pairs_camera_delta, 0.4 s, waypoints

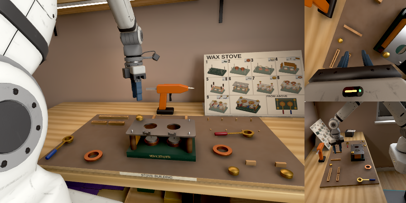R -60 -22 720, 6 95 29, 39 25 -89, 40. Base. Camera 329, -6 -95 -30

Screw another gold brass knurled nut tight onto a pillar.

position x=-5 y=+17 z=+67 rotation rx=-2.1 ry=-36.4 rz=-10.9 | base forward=+0 left=+0 turn_left=+0.0
